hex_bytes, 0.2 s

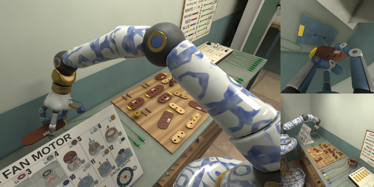R -318 480 365, -33 88 -34, -67 -47 -57, 51, tips 0 29 102, 30 14 149, -35 17 148. Base. Camera 632, 0 65 76, 100 0 0

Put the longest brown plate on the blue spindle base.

7FE7F281D80180B7E8BDF800800800800800800800800800800800800
